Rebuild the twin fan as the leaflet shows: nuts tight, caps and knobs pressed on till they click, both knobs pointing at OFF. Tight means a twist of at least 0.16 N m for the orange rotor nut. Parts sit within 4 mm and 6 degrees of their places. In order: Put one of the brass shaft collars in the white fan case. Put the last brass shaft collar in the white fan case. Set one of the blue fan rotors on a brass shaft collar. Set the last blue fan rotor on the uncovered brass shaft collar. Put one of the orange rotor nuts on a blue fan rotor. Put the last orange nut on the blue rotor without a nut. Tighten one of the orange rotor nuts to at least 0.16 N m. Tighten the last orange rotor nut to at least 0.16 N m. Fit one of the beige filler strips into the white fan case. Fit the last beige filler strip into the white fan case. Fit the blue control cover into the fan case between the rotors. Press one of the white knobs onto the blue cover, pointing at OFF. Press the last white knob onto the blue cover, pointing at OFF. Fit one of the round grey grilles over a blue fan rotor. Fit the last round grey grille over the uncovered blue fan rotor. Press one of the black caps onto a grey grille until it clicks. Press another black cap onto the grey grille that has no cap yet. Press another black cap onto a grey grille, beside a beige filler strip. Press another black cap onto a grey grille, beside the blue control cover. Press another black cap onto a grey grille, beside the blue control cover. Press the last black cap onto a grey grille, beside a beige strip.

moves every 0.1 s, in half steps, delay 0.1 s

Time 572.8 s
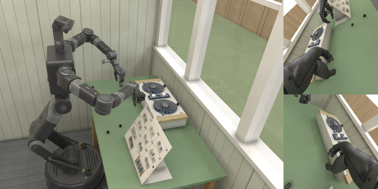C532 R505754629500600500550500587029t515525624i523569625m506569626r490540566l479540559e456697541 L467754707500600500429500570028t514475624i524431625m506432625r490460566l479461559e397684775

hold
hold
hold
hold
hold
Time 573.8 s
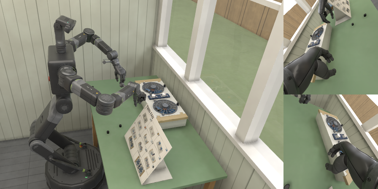C532 R505754630500600500550500587029t515525624i523569625m506569626r490540566l479540559e456696541 L468754708500600500429500570028t514475624i524431625m506431625r490460566l479461559e397684776

R471520482m500501500 L474512479500514500500
R455534471 L459522465500522500500
R436548462 L441532451500530500500
R421560451 L425540440500540500500
R415570447 L415544432500546500500e518520492
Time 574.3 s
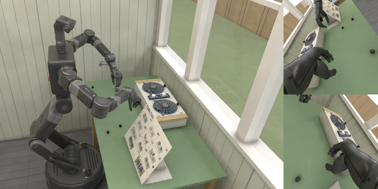C532 R497761624500600500550500587031t515524624i524570625m506570625r490540566l479540559e450698535 L461759701500600500439500579030t515476624i524431625m506431625r490460566l479461559e397686775

R415576447 L412548429500548500500e529520486
R427578455 L413548428500546500500e535526481
R442580466 L414550430498546501500e540530477
R463574479 L420548434498544501500
R480562489 L430546442498540501500
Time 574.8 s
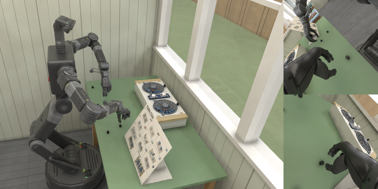C532 R477782612500600500550500587031t515524624i524570625m506570625r490540566l479540559e438701526 L437772682500600500479500598030t515476624i524431625m506431625r490460566l479461559e404692772

R491546495 L445540456500530500500
R496526500 L462534471500520500500
R498512501 L476524484500512500500
L489512494
hold
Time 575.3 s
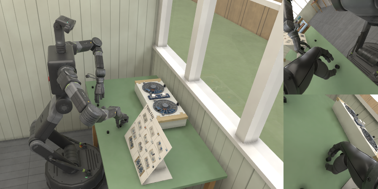C532 R476791611500600500550500587031t515524624i524570625m506570625r490540566l479540559e438705526 L427781673500600500500500600030t515476624i524431625m506431625r490460566l479461559e412700766

hold
hold
hold
R501498502 L501498502
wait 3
R500498500
hold
hold
Rt500504500i500496500m500495500
R499498503
Ri500496500m500495500
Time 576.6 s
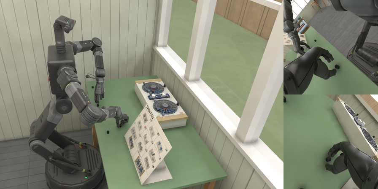C532 R476791611500600500550500587029t515525624i524569625m506569625r490540566l479540559e438705527 L427781673500600500499500600030t515476624i524431625m506431625r490460566l479461559e412700765

Rt500503500i500496500m500495500
R500498500499498498500t500503500i500496500m500495500
Rt500503500i500496500m500495500
Rt500503500i500496500m500495500
R499498503t500503500i500496500m500495500
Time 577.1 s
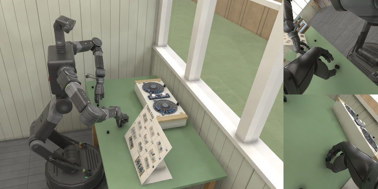C532 R476791611500600500549500587016t515530624i524562625m506560625r490540566l479540559e438705527 L427781673500600500499500600030t515476624i524431625m506431625r490460566l479461559e412700765

Rt500503500i500495500m500495500
Ri500499499m500498499
Rt501512496i499496498m500496497r500501498l500500499
R498496501t502520493i498492497m500492495r500500497l500500497 L501504502
R498492501t502522492i498490497m499491495r500500497 L502516504
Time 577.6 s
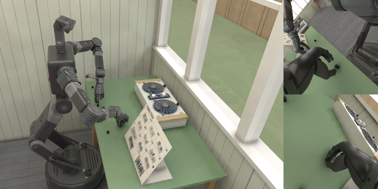C532 R476790611500600500549500587012t515531625i524559625m506556626r490540566l479540559e438705527 L427781673500600500499500600030t515476624i524431625m506431625r490460566l479461559e412700765

R505480502500504500500i498488496m499490496r500500497l501501498 L502526504
R516466502502508499500r500500497l501501498 L499532503
R533452506502516499500i498487495m500491496r500500497l501501498 L498532501
R551442507500526500500m500492496r500500497l500500498 L498528501
R571438509500534500500 L499520503
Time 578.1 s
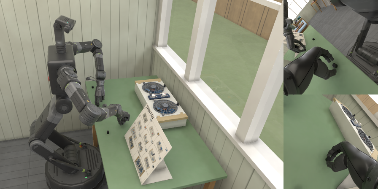C532 R479785611501600500554499584007t515534623i524559625m506554625r490540561l479541555e438703526 L427787673500600500499500600030t515476624i524431625m506431625r490460566l479461559e413704764

R589436510500544500500t503520493r500501497l500500498e533490521 L499512503
R600438512500548500500e541498531 L499508503
R605438512500552500500e546500537 L500502500
R607442512500552500500r499501499l500501498
R607442512499552498500
